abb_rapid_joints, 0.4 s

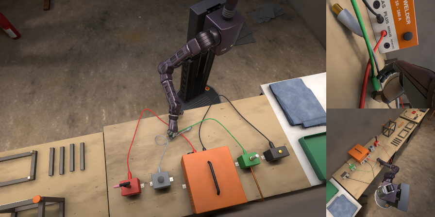R joints -30 41 22 95 -4 -33 24, 330 -563 867, 9 -57 -81, 94 -21 25, 28, tips 11 18 105, 20 59 105, 5 59 105, -8 34 56, -18 33 50. Torso joints 762. Base. Camera 681 -785 2123, -39 20 -90, 52 85 -3
MoveAbsJ [-30.1,40.7,22.4,95.1,-4.0,-32.7,23.8], vmax, fine, tool0;
g_MoveTo 27.7;
Set_thumb [11.5,18.3,104.6];
Set_index [19.8,58.6,105.1];
Set_middle [5.2,58.6,105.3];
Set_ring [-8.2,33.7,55.8];
Set_little [-18.2,32.6,49.6];
Set_torso [762.3];
Set_base [0.0,0.0,0.0];

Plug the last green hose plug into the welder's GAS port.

MoveAbsJ [-29.3,39.0,21.7,96.2,-5.5,-33.6,23.7], vmax, fine, tool0;
g_MoveTo 11.6;
Set_thumb [12.8,27.5,104.4];
Set_index [19.7,51.5,105.1];
Set_middle [5.2,49.7,105.4];
Set_ring [-8.1,33.8,55.3];
Set_little [-18.0,32.6,50.0];
Set_base [0.0,0.1,0.0];
